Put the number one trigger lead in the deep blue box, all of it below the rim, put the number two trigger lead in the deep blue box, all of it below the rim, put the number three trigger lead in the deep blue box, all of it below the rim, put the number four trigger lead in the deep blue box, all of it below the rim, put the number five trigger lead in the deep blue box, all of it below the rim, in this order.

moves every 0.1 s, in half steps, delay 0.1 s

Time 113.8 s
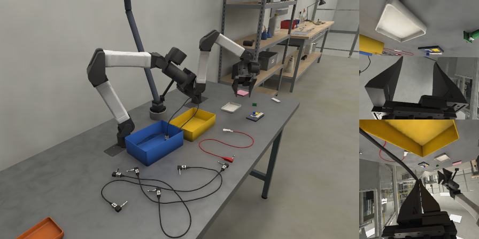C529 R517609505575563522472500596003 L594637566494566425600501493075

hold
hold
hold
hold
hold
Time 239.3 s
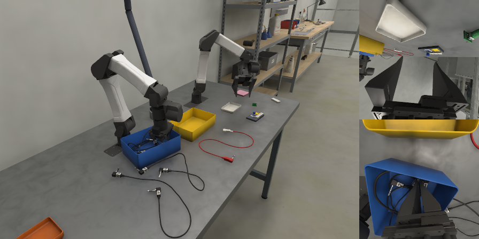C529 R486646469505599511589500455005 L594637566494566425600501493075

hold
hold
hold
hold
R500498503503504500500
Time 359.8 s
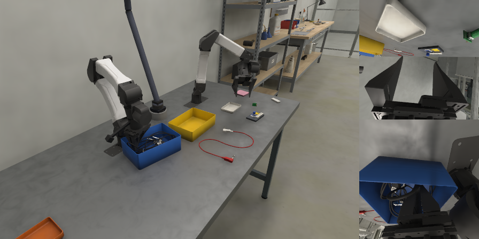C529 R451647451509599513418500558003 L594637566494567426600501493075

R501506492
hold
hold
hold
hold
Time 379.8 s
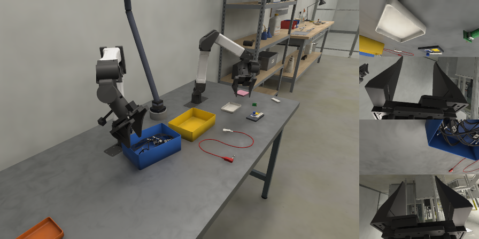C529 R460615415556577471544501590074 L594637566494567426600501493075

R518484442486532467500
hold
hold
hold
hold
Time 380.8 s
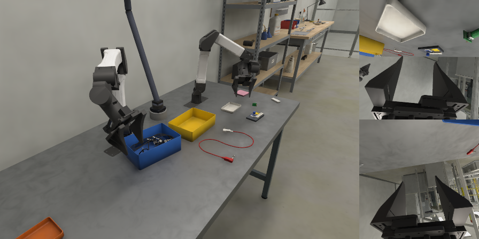C529 R462614407561568459556500583074 L594637566494567426600501493075

hold
hold
hold
hold
hold
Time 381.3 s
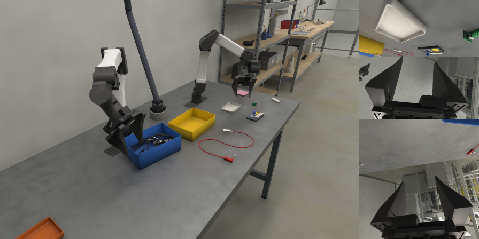C529 R462614407561568459556500583074 L594637566494567426600501493075

hold
hold
hold
hold
hold
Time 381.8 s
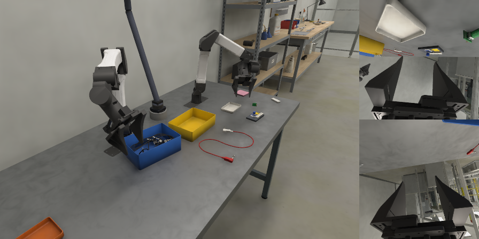C529 R462614407561568459556500583074 L594637566494567426600501493075

hold
hold
hold
hold
hold
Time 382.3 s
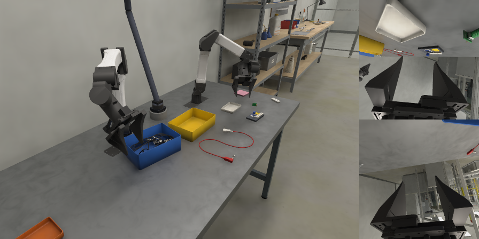C529 R462614407561568459556500583074 L594637566494567426600501493075

hold
hold
hold
hold
hold
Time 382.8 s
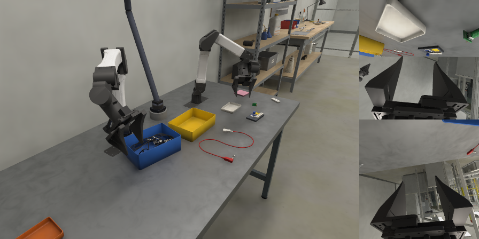C529 R462614407561568459556500583074 L594637566494567426600501493075

hold
hold
hold
hold
hold
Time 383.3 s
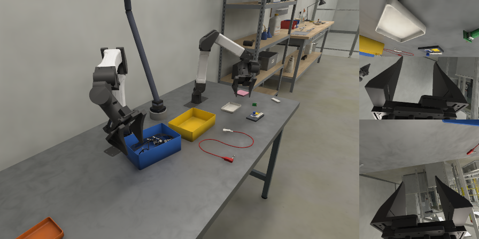C529 R462614407561568459556500583074 L594637566494567426600501493075

hold
hold
hold
hold
hold
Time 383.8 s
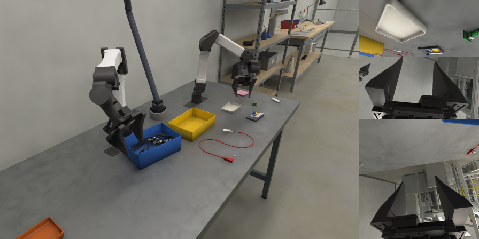C529 R462614407561568459556500583074 L594637566494567426600501493075

hold
hold
hold
hold
hold
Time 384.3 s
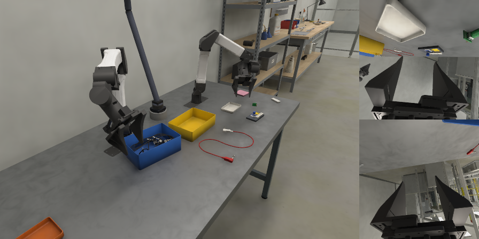C529 R462614407561568459556500583074 L594637566494567426600501493075

hold
hold
hold
hold
hold
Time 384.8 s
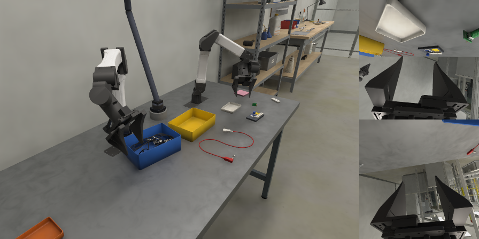C529 R462614407561568459556500583074 L594637566494567426600501493075

hold
hold
hold
hold
hold
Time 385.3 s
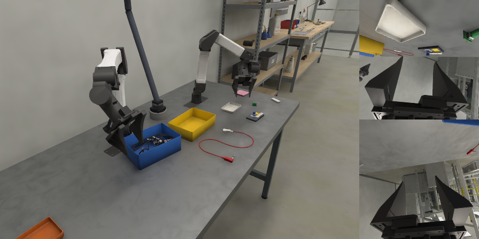C529 R462614407561568459556500583074 L594637566494567426600501493075

hold
hold
hold
hold
hold
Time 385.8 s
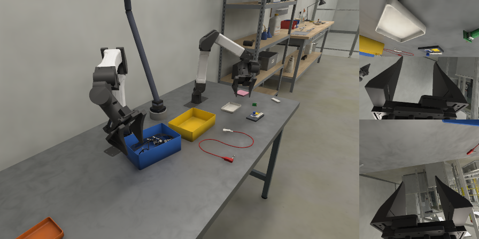C529 R462614407561568459556500583074 L594637566494567426600501493075

hold
hold
hold
hold
hold
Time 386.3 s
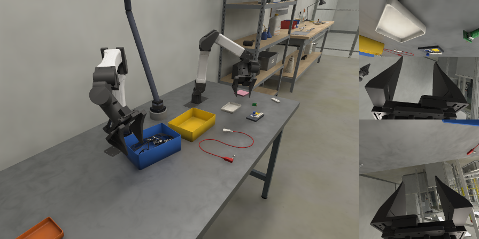C529 R462614407561568459556500583074 L594637566494567426600501493075

hold
hold
hold
hold
hold
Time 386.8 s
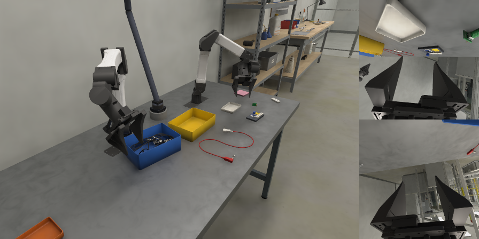C529 R462614407561568459556500583074 L594637566494567426600501493075

done
